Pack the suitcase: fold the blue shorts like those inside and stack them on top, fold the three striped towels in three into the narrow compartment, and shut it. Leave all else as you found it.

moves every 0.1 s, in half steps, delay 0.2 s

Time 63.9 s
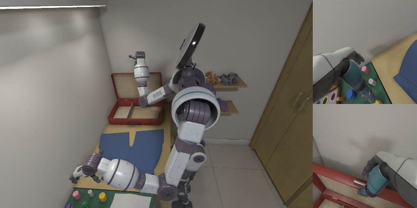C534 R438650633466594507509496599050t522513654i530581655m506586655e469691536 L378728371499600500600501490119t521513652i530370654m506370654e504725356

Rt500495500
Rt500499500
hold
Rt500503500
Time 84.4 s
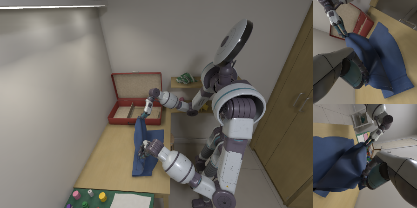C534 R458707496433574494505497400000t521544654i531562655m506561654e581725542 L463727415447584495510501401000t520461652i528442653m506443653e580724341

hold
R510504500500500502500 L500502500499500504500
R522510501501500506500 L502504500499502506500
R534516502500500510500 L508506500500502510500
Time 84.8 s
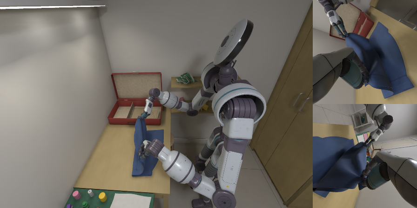C534 R458708496433574494505497400000t521544654i531562655m506561654e582725542 L462728415446584495510501401000t520461652i528442653m506443653e581724341

R541520501499500514500 L508506500499502514500
R547528502500500516500e585518488 L510512500498504516500
R549532503500500516500e589516485 L510514500498504518500
R547534500500500516500e594512484 L511518498500502518500
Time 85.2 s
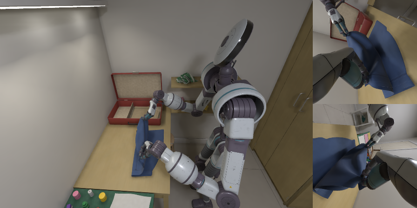C534 R467712497426567494505497400000t521544654i531562655m506561654e597728541 L464729415438578496508501400000t520461652i528442653m506443653e587724340

R545534500500500516500e592506484 L513516499500502518500
R545538502501500515500e592502484 L515518499498504518500
R544542504501500515500e590500483 L515522499498504518500
R540544503501500515500 L515524499498504518500
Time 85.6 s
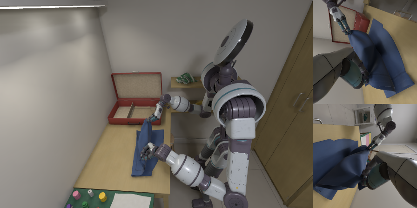C534 R476719497418558494506498400000t521544654i531562655m506561654e617730538 L466733415428569497505501400000t520461652i528442653m506443653e597724338

R539544500499500512500 L516524500498504518500
R534542502499502512500 L518520500500502518500
R534546502501500513500e570490479 L522526501500502518500
R534550502501500513500 L523530499500504518500
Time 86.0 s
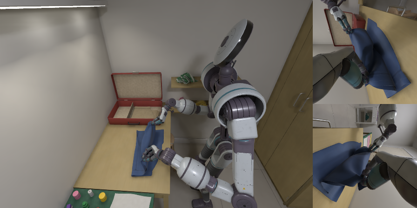C534 R484728498413549495505498400000t521544654i531562655m506561654e634729535 L469737415420559498503501400000t520461652i528442653m506443653e607723336

R533548501499500512500 L523530499500504518500e542486485
R531550501500500510500 L522534501500504518500
R528550502502500511500 L520534502500504518500
R526550502501500513500e543488481 L518534502500504518500
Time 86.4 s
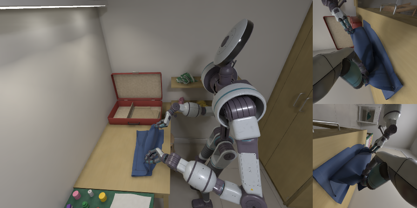C534 R491737498409542495506499400000t521544654i531562655m506561654e645727532 L473743415413550500500501400000t520461652i528442653m506443653e615720334

R525552499500500510500e539492474 L516538500500504516500
R523548499500500508500 L515536499501504515500
R518542500501500506500 L512534501499502514500
R512530501501500506500 L508526500500502510500
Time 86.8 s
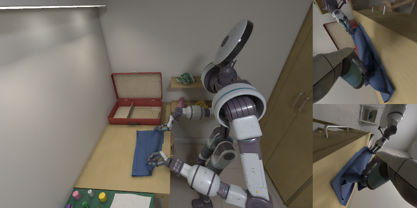C534 R497749498406534495505500400000t521544654i531562655m506561654e656724527 L477751415407537503497501400000t520461652i528442653m506443653e619714325

R508522502 L504518501501502506500
L500508498
R502504500500500500500
hold
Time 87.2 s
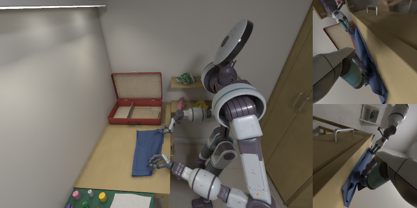C534 R498754498405531495505500400000t521544654i531563655m506561654e658723526 L478755415405531504496500400000t520461652i528442653m506443653e617712321

hold
L500500500
hold
L500500500500500502500
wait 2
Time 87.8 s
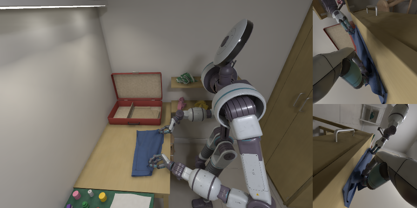C534 R499754498405531495505500400000t521544654i531563655m506561654e658723525 L478755415405531504496500400000t520461652i528442653m506442653e617712321

R494486501 L498490500
R490468500 L494478499500498500500
R482452498 L490466500
R478442499 L485460501500498500500
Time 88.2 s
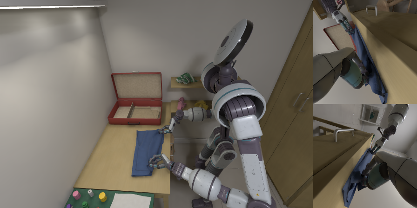C534 R498752498405531495505500400000t521544654i531563655m506561654e657723527 L478753415405531504496500400000t520461652i528442653m506442653e618712322

R469434499e469510509 L480454500500498500500e508520530
R466430498 L478452499500496500500e505522534
R460430497 L474452498500496500500e497520530
R457432499 L470456497e488520528
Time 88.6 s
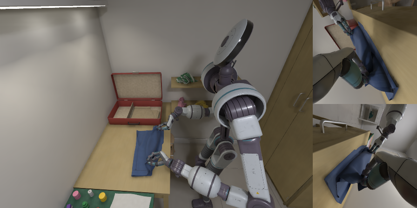C534 R492739498405531495505500400000t521544654i531562655m506561654e651725529 L475744415405531502497500400000t520461652i528442653m506443653e619716327

R453434498 L467456499500498500500e479516520
R451438497 L466462498e471512512
R448436496 L460460497e463510510
R448442496 L460466497e459510507
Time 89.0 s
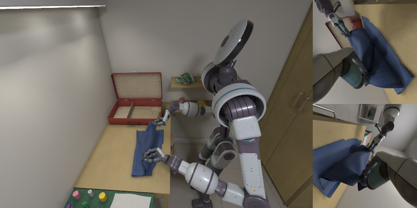C534 R483724498405531495505500400000t521544654i531562655m506561654e637729532 L468734415405531501499500400000t520461652i528442653m506442653e614719331

R443444498 L457466499e456508506
R441446497 L455470498e454506504
R437448498500502502500t502516495i498489496m501495498 L451472497e450504503
R433462497t502515495i498490496m501496498 L451484497e450504503
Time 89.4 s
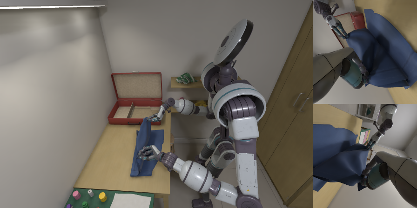C534 R471711497405531495506500400000t521544654i531562655m506561654e620731534 L459726414405531500499500400000t520461652i528442653m506443653e605721333

R427470496 L449488497e448502503
R425478496t502517495i499490496m500495498 L446494496e447498500
R423488495500500502500t503521494i499489496m500495498 L445500498e447496500
R421492497t503524492i499487495m500494497 L443500498e447496500
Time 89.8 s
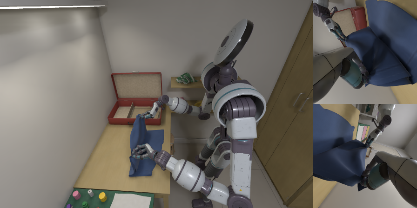C534 R455703496405531496505500400000t520543654i530560654m506560654e601731534 L448723413405531500500500400000t520461652i528442653m506443653e593721333

R423496497500500502500t504526491i499486494 L445502498e449496501
R425498497499500504500t504528490i499483493m501493496 L448502496e451494501
R431498497t504531488i499482492m501492496 L454502496e457492501
R439498497 L460502497e463492500
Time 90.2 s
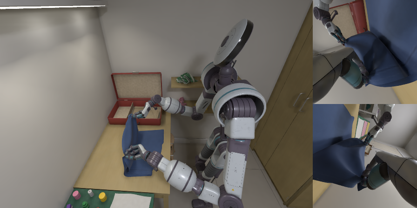C534 R438702495405529495505500400000t520543654i530561654m506559654e585730532 L435723413405531500500500400000t520461652i528442653m506443653e582720334

R455498498500500502500 L471504500e471494500
R472500498 L480504500e482496500
R486500499 Le492498500
Rt504524492i500485494m501494497 L498498500
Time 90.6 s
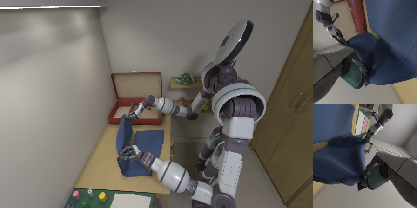C534 R426702495404528495505500400000t520544654i529562655m506560654e576728530 L427724413405531500500500400000t520461652i528442653m506443653e576719334

Rt503517495i500490496m501496498
Rt503516495m501497498
hold
Ri500491497
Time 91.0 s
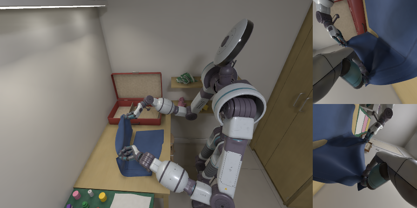C534 R425702494404528495505500400000t520543654i529561654m506560654e575727530 L426724412405531500500500400000t520461652i528442653m506443653e575719334

hold
hold
hold
hold
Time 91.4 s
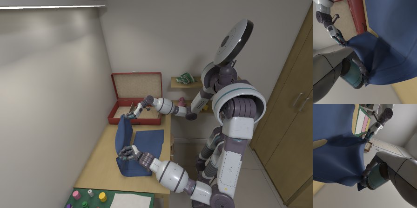C534 R425702494404528495505500400000t520543654i530561655m506560654e575727530 L426724412405531500500500400000t520461652i528442653m506443653e575719334

hold
hold
hold
hold
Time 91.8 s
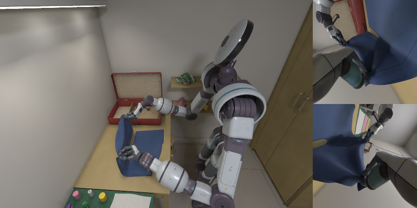C534 R425702494404528495505500400000t520543654i530562655m506560654e575727530 L426724412405531500500500400000t520461652i528442653m506443653e575719334

hold
R510502500502500502500 L506500499
R522504501 L512502501
R536510502499500504500 L520504500500500502500
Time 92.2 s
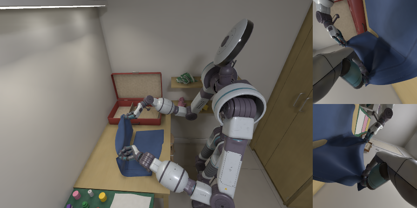C534 R425702494404528495505500400000t520543654i530562655m506560654e576728530 L427724412405531500500500400000t520461652i528442653m506443653e576719334

R542512503499500506500 L524504501
R549516503501500506500 L529506500501500504500e529506498
R551518503500500508500 L529506500e531506499
R551524503498500508500 L529512500500500502500e531504499
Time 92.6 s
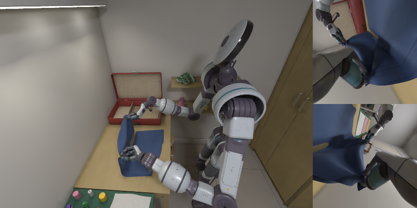C534 R433704495403524495505500400000t520543654i530562655m506560654e587730531 L431725413405530501499500400000t520461652i528442653m506443653e580720333

R549522503501500506500 L526506502499500504500
R547526502501500506500e561508493 L528510502499500504500
R547532502499500506500e562508489 L528514502499500504500
R547532502499500506500e561504493 L527514500501500504500
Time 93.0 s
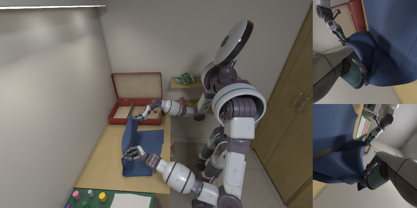C534 R444708496402519495505500400000t520543654i530562655m506560654e601732531 L437727413404527501499500400000t520461652i528442653m506443653e587720332

R545528502501500506500e558502497 L524512501501500504500
R545534502501500504500e559500495 L526516502499500504500
R542536503499500504500e557500494 L526516502499500504500
R540534503499500504500e555498494 L526514502501500506500
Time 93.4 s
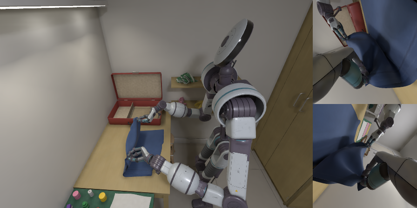C534 R453714496401516495505500400000t520543654i530562655m506560654e611733530 L442729413403525501499500400000t520461652i528442653m506443653e591720331

R541540501500500502500e553498493 L526520502
R539536500e549496491 L524516501501500504500
R538540502502500502500 L524518501499500504500
R538540502 L524518501499500504500
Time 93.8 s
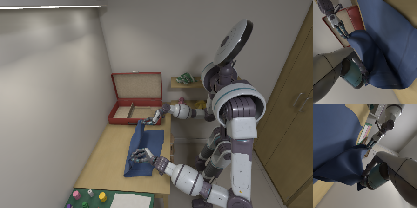C534 R462722496401513495505500400000t520543654i530562655m506560654e623732528 L448733414402522501499500400000t520461652i528442653m506443653e597719329

R536542502500500502500 L524520501500500502500
R530538503 L520516500501500504500
R526534502500500502500 L518514500
R520526500 L512514501
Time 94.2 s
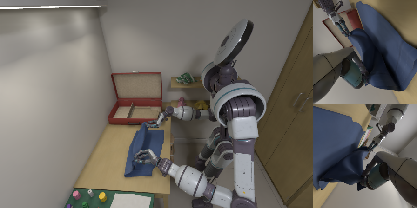C534 R471732497401512495505500400000t520543654i530562655m506560654e635731526 L454737414402519501499500400000t520461652i528442653m506443653e602717326

R513516499 L508508500500500502500
R506510499
L502502500
R500500500
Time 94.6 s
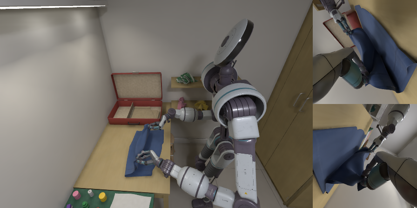C534 R475736497401511495505500400000t520543654i530562655m506560654e638730524 L456739414401517501499500400000t520461652i528442653m506443653e603716325

hold
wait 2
Rt502516495i499491496 Lt504476492i501515493
Rt502507497i500501499m499505500 Lt503485496i501500500m500495500
Rt501490499i500516502m499521502 Lt502504500i502481502m500481502
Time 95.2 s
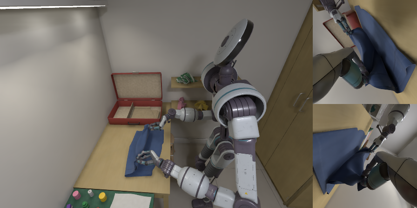C534 R475737497401511495505500400000t520543654i530562655m506560654e638730524 L457739414401517501499500400000t520461652i528442653m506443653e603716325

Rt501478500i500527501m500531501 Lt501517501i502466502m500467502
Rt500475501i499528500m500527501 Lt501522502i501469500
Rt500485500m500516499 Lt500516501i501483499m500485500
Ri500508499m500506499 Lt500505500i500492499m500492500
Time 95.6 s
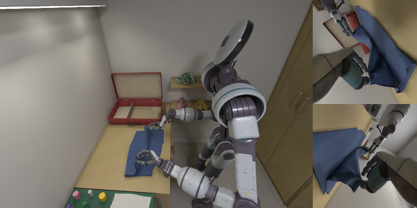C534 R475737497401511495505500400040t521527654i530586656m506589655e638730524 L457739414401517501499500400039t521473653i529414655m506414655e603716325

Li500497500
hold
hold
hold
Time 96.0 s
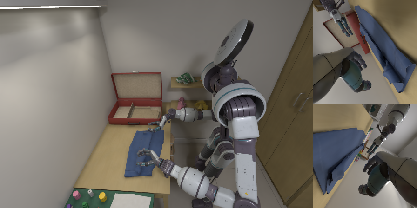C534 R475737497401511495505500400053t521521653i530594655m506594654e638730524 L457739414401517501499500400052t521478653i530406655m506406655e603716325

hold
hold
hold
R502500500 L502500500
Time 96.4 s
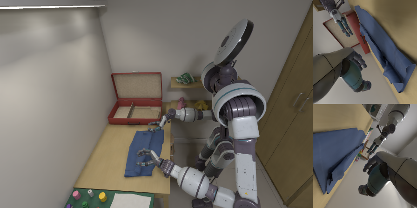C534 R475737497401511495505500400053t521521653i530594655m506594654e638730524 L457739414401517501499500400052t521478653i530406655m506406655e603716325

R511500505 L513500499500500498500
R525500508501500496500 L526500495
R541498511499500494500 L541498493498500498500
R552496514500500492500e547484510 L553496491499498496500
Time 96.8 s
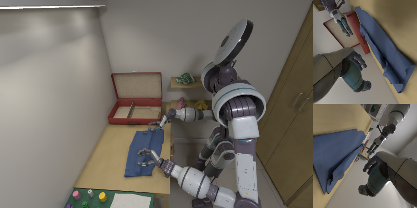C534 R477737498401512495505500400053t521521653i530594655m506594654e641729525 L459740414402518501499500400052t521478653i530406655m506406655e606716324

R562496514501500488500e554478514 L561498491499498494500
R564496514501500486500 L564496490500500492500
R564492514501500486500 L562490487500500490500e565486502
R563496512502500484500 L562494487501500486500e568488507
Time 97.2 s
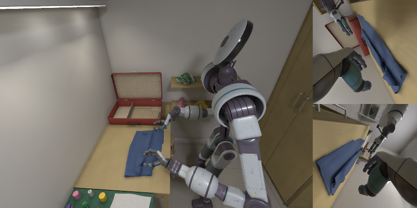C534 R490736501402521495505500400053t521521653i530594655m506594654e652725529 L472739412403523501499500400052t521478653i530406655m506406655e619714324

R557494509501500486500 L556490488501500488500e558488507
R550494507501500488500 L548490488500500490500e549486503
R538494506500500492500 L535492491500498492500e538490502
R524496503499500494500 L524494495499498494500e524492501
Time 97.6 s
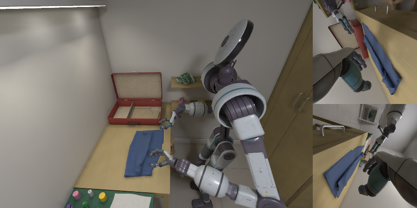C534 R502736503405530495505500400053t521521653i530594655m506594654e661720533 L484738409405531501499500400052t521478653i530406655m506406655e629711325

R512500503 L513500497e514496501
Le503500503
R500502500
hold
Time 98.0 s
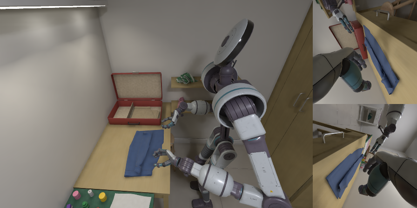C534 R507735504406534495505500400053t521521653i530594655m506594654e666716534 L488737408406535500500500400052t521478653i530406655m506406655e635709325

hold
R494498499499506496500 L493498503501496496500
R486496497498512489500 L487494503502490490500
R479492495497518485500 L481490504503484484500e516556602
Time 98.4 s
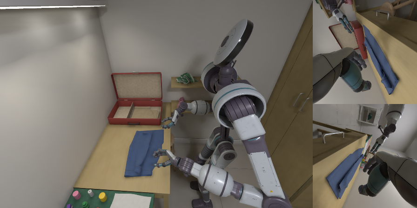C534 R507735504406535496504500400053t521521653i530594655m506594654e666716534 L488737408406535500500500400052t521478653i530406655m506406655e635709325

R474490496496522483500 L477488503502480480500e512566630
R470490495497526479500 L475488503503476478500
R466490495497528477500e451536444 L472490504503474476500
R464490494495530476500e444532467 L470490504504474474500e459546612
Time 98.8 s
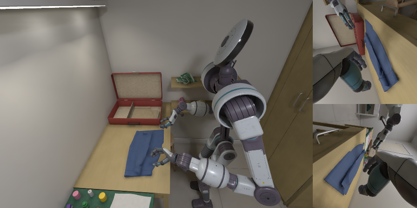C534 R502734503411545508490498401053t521521653i530594655m506595654e662721528 L484735408412546490512502401052t521478653i530406655m506406655e637720344

R464492496495530476500e440528484 L470490504504472474500e443536580
R466496495495528476500e435526489 L470492504504472474500e436530557
R466492495495528476500e427524496 L469490503505474477500e428524545
R464492494495528476500e421522503 L470490504506474475500e421520533
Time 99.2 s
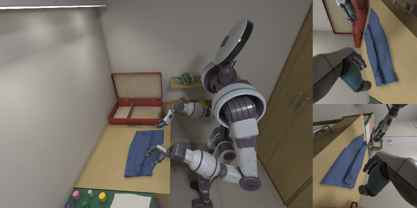C534 R494733503426562526466499406053t521521653i530594655m506595654e647729519 L477734409427563474534500406052t521478653i530406655m506406655e626732370

R464494494495530476500e416518510 L470494504504474474500e416516526
R464496496495530476500e412514517 L470496504504474474500e414512518
R466496496495528476500e407510522 L470496504505474477500e413508511
R466498496493528476500e407508512 L470494504507474477500e417504506
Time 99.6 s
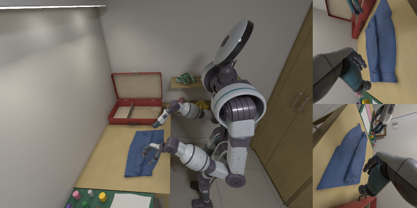C534 R488732502443574537448503414053t521521653i530594655m506595654e634732520 L472733409444575465549496413052t521478653i530406655m506406655e613735375

R464498496493528478500e410506507 L471496502509472479500e420500502
R462496496490530481500e416502502 L469496499510472482500e426498502
R464500498487530483500e423500503 L471502500510472482500e432496501
R461498500487530485500e424498501 L469500501512472484500e433494499
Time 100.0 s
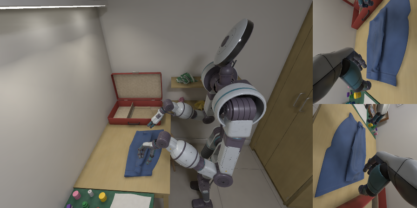C534 R480733502468585543430509429053t521521653i530594655m506595654e609734523 L466733409467585460567491426052t521478653i530406655m506406655e591736377

R459500499487532485500e425494504 L467500501512470484500e433492495
R460502497487532485500e427492504 L467504501512470484500e435488496
R457502499487530487500e428488509 L466502498512472484500e438486494
R459508499487530487500e435486506 L469506499512472484500e442486493
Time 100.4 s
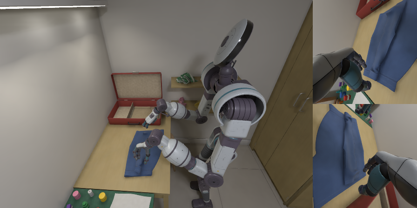C534 R473733502488591540416512447053t521521653i530594655m506595654e593733523 L460733409487592462581488442052t521478653i530406655m506406655e577734376

R461508500487530485500e437484508 L469506499512472484500e444484492
R463506500485530484500e439484507 L472508498512472484500e447484490
R465510500487532487500e444482510 L474510498512470484500e453484490
R469514501487532487500e451484509 L476514499512470484500e457484490
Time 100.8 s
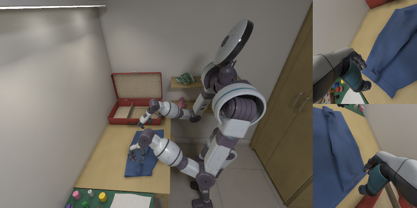C534 R465735501508595530408518466053t521521653i530594655m506595654e578730525 L454735409506595470589481460052t521478653i530406655m506406655e564730375

R470512504487530487500e456486496 L478510497511472486500e459484489
R477516503487530485500e461486501 L482516496512472484500e466486486
R481518502487530485500e466486507 L484518497512472484500e472486490
R487524503487530487500e474484517 L489524495512472484500e481492502
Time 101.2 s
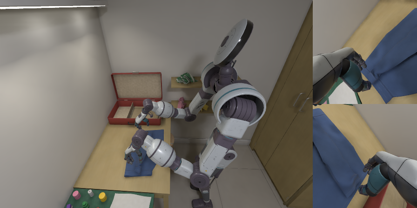C534 R459738501525595517405527487053t521521653i530594655m506595654e568726526 L450738409524595481594472478052t521478653i530406655m506406655e555727372

R491532504487530487500e486490509 L493534496511474486500e490494500
R497552505489524487500e497502493 L496550499509478488500e497496487
R497562503492518490500 L497560497506486491500e504500491
R500558500495512493500 L499558496504490493500
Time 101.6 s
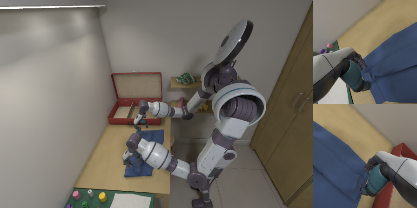C534 R457746501537593501407537504053t521521653i530594655m506595654e564724527 L449746409537593495593463494052t521478653i530406655m506406655e552725371

R498538500497506497500e506502508 L500538500503494497500
R500520502498504500500e504498517 L500518502
hold
hold
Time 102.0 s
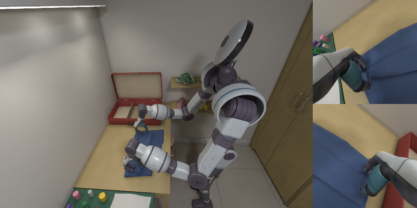C534 R458755501541591496409541509053t521521653i530594655m506595654e565725527 L449755409541591499591459498052t521478653i530406655m506406655e554726372

hold
hold
hold
R504502499 L504500501
